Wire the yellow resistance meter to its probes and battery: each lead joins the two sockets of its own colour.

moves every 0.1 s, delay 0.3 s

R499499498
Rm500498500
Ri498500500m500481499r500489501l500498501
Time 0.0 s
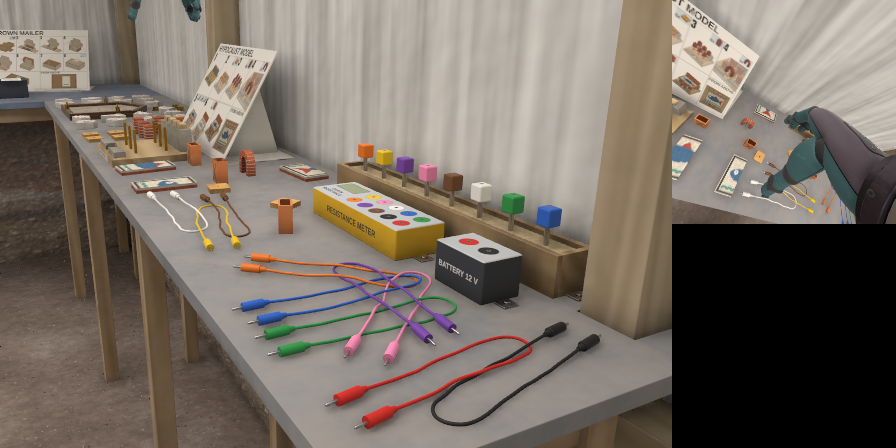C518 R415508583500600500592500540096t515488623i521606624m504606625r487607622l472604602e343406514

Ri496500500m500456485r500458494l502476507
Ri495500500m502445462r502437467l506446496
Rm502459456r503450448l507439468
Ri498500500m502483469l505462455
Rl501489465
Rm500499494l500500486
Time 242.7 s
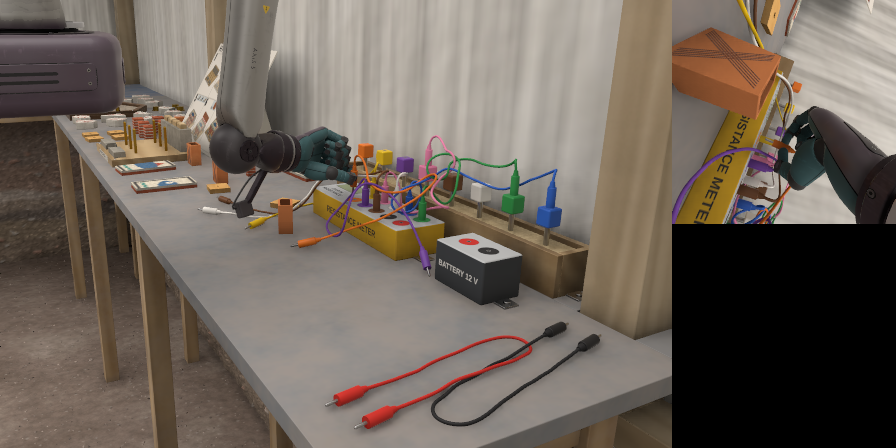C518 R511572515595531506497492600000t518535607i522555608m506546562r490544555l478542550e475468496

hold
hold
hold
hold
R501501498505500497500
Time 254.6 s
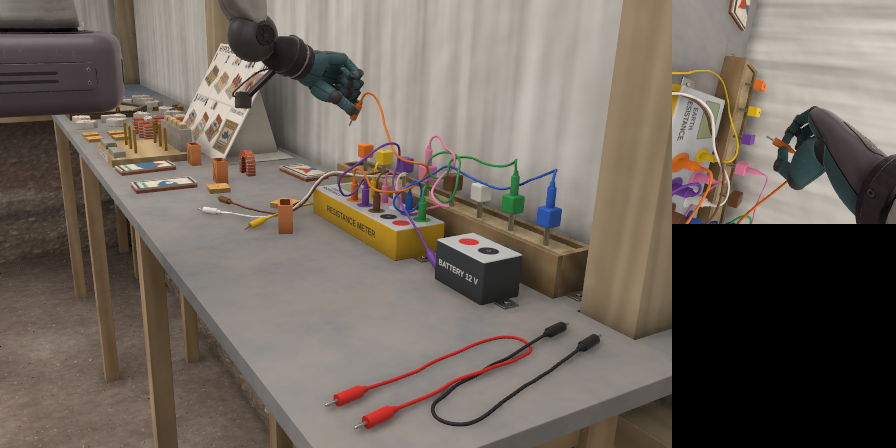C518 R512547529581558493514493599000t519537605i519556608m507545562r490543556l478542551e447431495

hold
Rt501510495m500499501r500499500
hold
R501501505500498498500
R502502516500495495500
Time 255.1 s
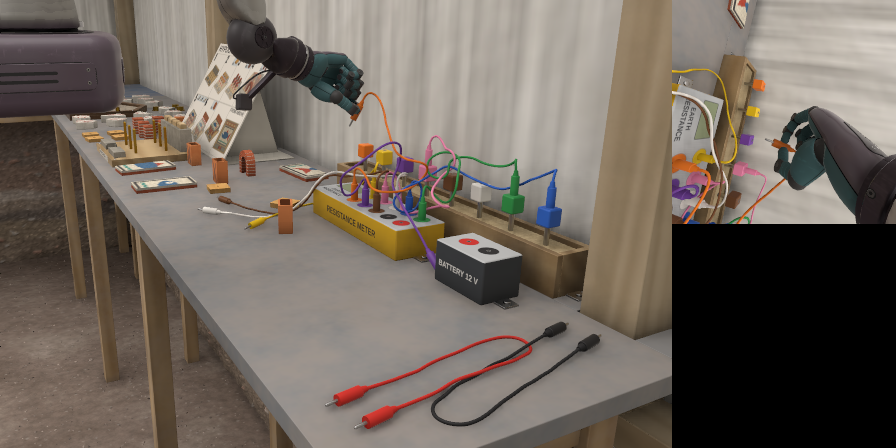C518 R512547529582557493514493599000t518536606i521556608m507546561r489544555l478543550e447431495

R504504527500491491500
R505504536500489488500
R505505540501488487500
R505505541501487486500
R505506541502487486500
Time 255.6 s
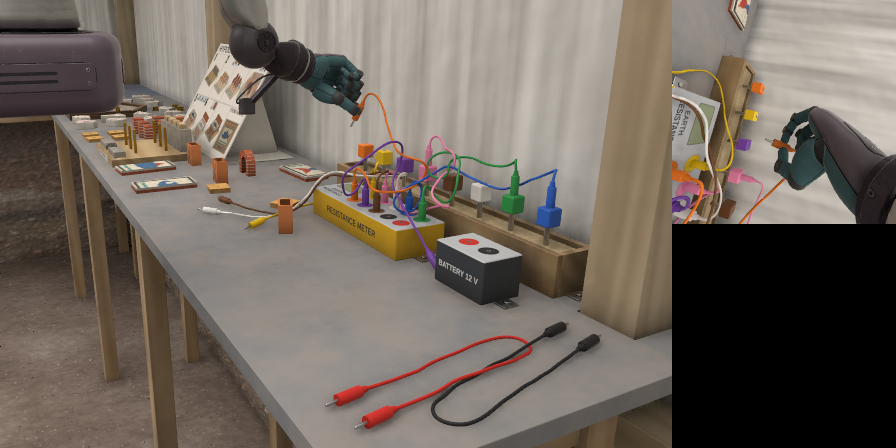C518 R513548535585552498507493599000t518536606i521556608m507545562r490543555l478543550e447436499

R506507541502487486500
R506509541503487487500
R506514539503488488500
R504518534503490489500
R503522527503492491500t503511493i500489492m500500501r500500501l500499501
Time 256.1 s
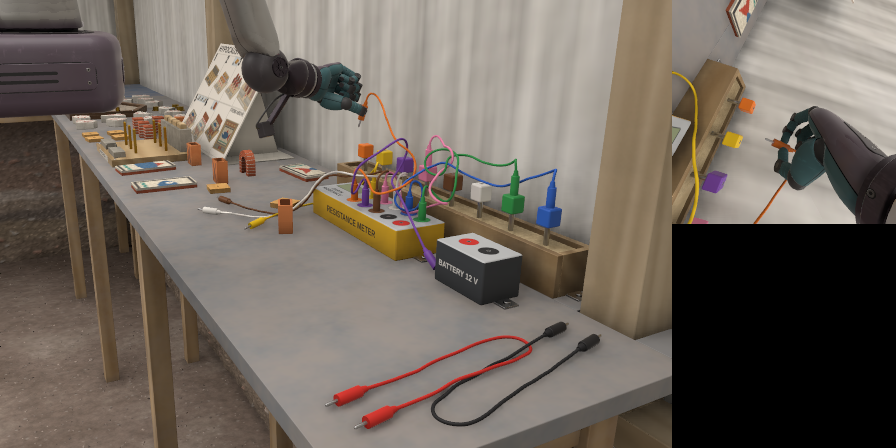C518 R517550555593533516486491599000t518536606i521556608m507545562r490543555l478543550e447449507

R502518519502495493500t503510494i500490493
R501511510i500490494
R500504503t501510495l501500500
hold
hold
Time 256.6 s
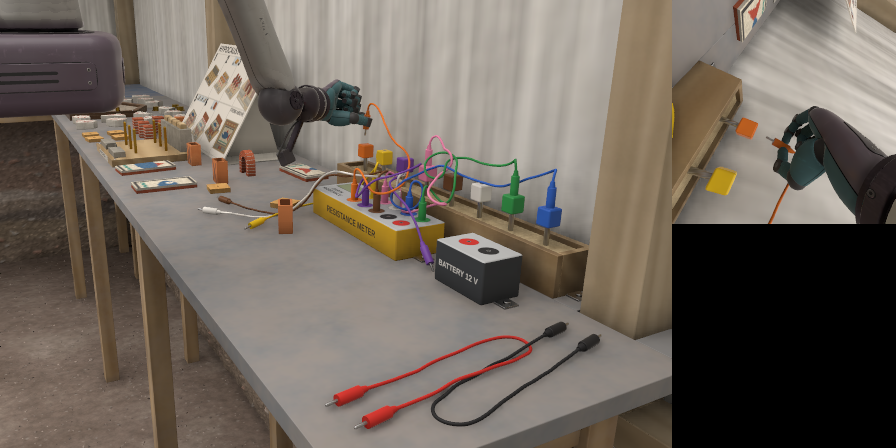C518 R518557567594521527475491596000t520536606i521556608m507545563r490543556l477542551e448464512

hold
hold
hold
R500498498
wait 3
R499502499488500497500
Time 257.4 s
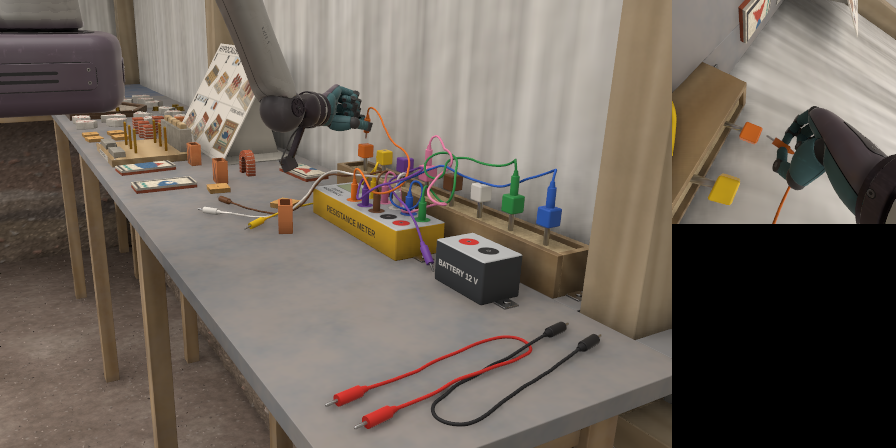C518 R518557567594520527474491596000t520536606i519556608m507545563r490543556l478542551e448464512

R498504500478500495500
R498505500479499495500
R498505500t500513493i503488492
R500507499495500499500t500512494i503489493r500500499
R500509499t499510495i502490494
Rt500510495
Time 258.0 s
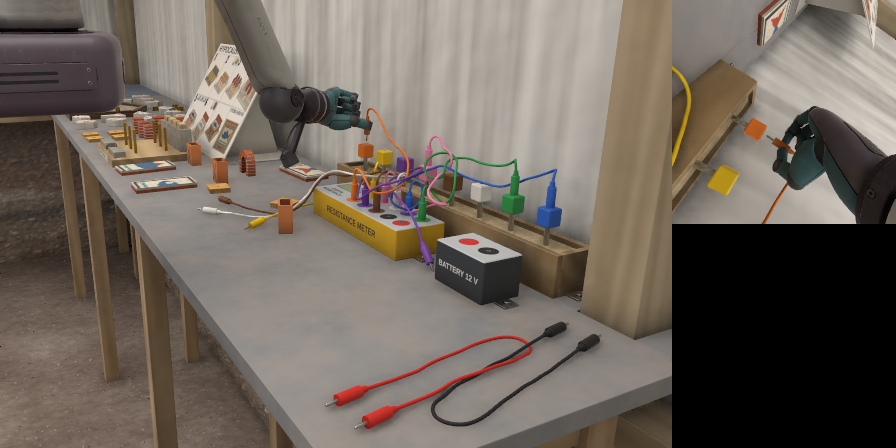C518 R518559567595521524474510596000t520536606i519556608m507545563r490543556l478542551e444461513

R499504498
Rt501511494i503489493
Rt501514493i503487492
Rt501516491i503485490
Rt502518489i504483488
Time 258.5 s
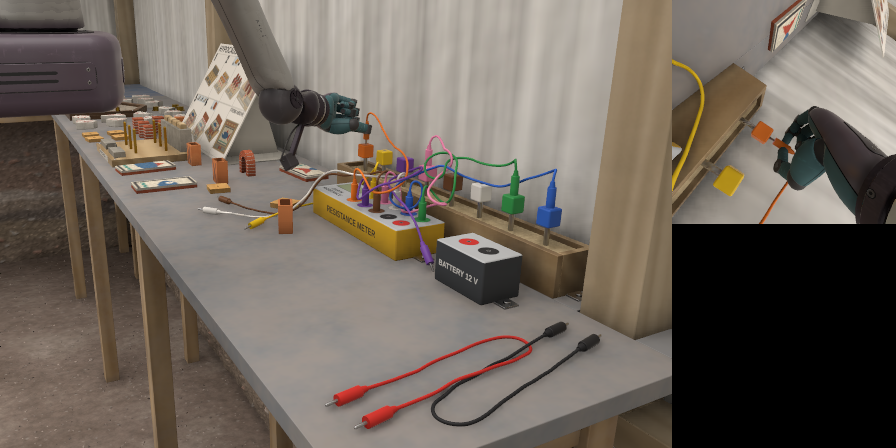C518 R518561568595521523474512596000t518536606i519556608m507545563r490543555l478542551e444463514

R500503497t503521486i505480485
R500508496t503522486i505479484
R500512496
R500513495t502521486
R500515495
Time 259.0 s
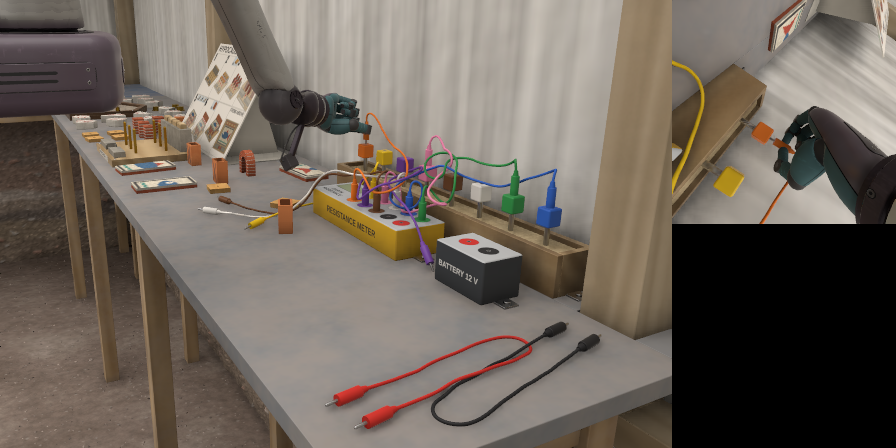C518 R518562568595521523474512596000t518536605i519556608m507545563r490543555l478542551e444464514

R500516494
R500513494
R500513494
R500510496
R500504498
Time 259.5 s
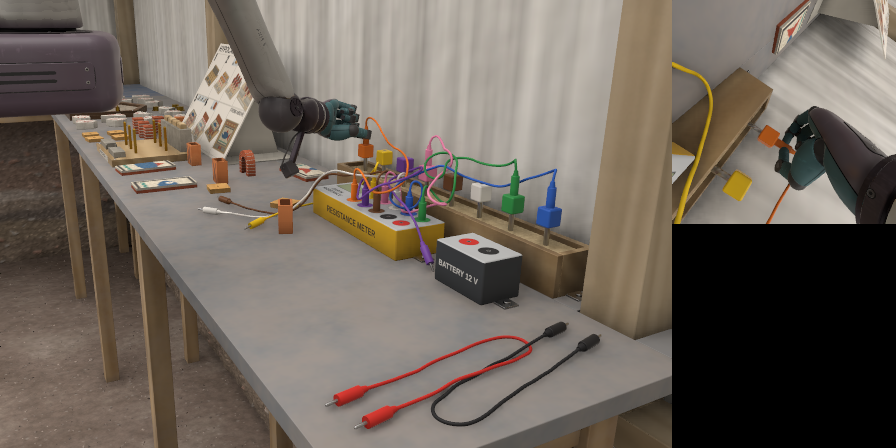C518 R518564567595520524474511596000t516537605i519556608m507545563r490543555l478542551e445467515

R500501499
R500501499
hold
hold
Rt503517490i504484489
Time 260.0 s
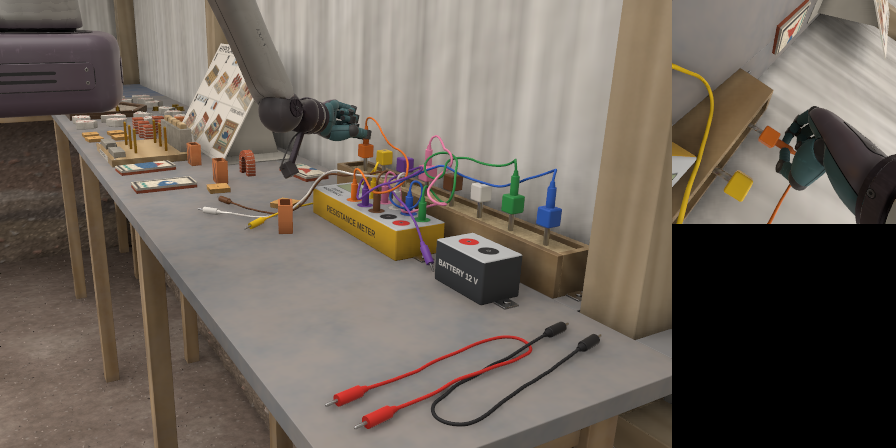C518 R518564567595521523474512596000t516537605i519556608m507545563r490543555l478542551e445466514

R497501498t501506497i501494497
R490496496500500501500t500499500i500501500
R481487493501500504500t500497501i500503500
R475470488502499512500t500495501i500505500
R475453481502496519500t500493500i499507500m500499505r500498504l500498504e507432469
R486451469499488520500t500496500m500499506r500499503l500499503
R497458457494480517500m500500506r500498507l501498506
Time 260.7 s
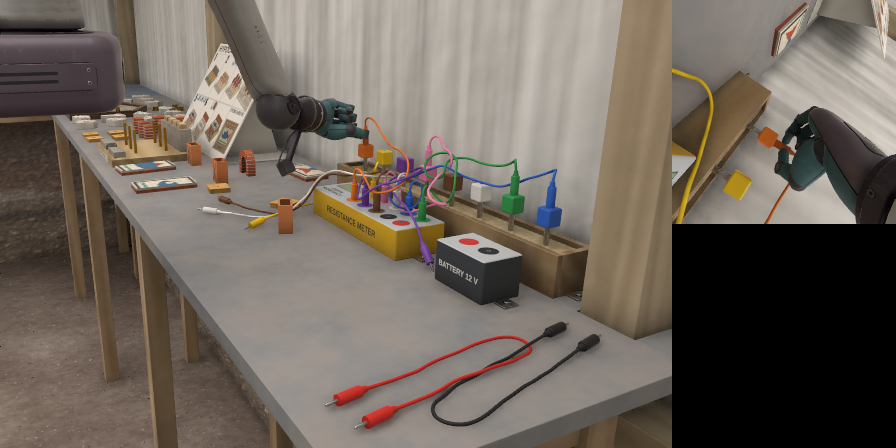C518 R514562567594523523474511596003t517534606i518558608m507545563r490543555l478542551e443460513

R507468446490473512500t501501500m500500506r500499504l501500503
R513474440487469507500m500500505l500500503
R516479434486467504500t501500500r500500502l500500502
R518483430485467503500m500500502r500500502
R519488425485470503500r500500502
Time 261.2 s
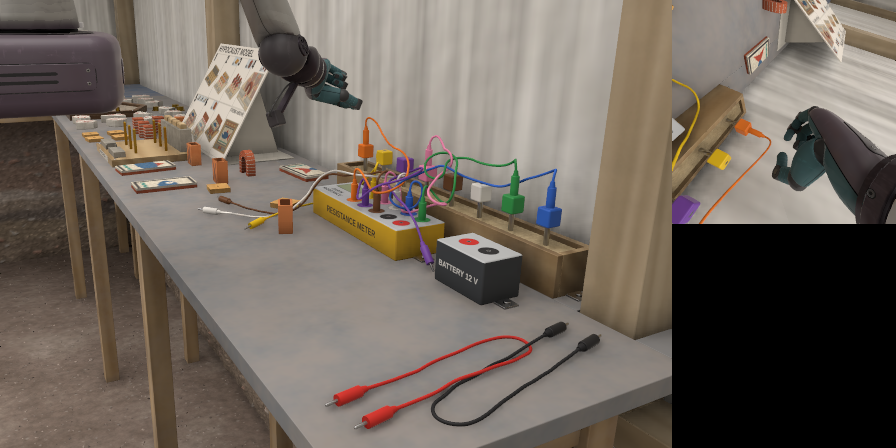C518 R510546553579545541451509587010t517529606i517565608m507544571r490540562l478540557e455435493

R520492423485472504500r500500502l501500501e521496474
R520496422485475505500r500500502
R520498422485477505500
R520500422485479504500
R521500422485480503500l500499501
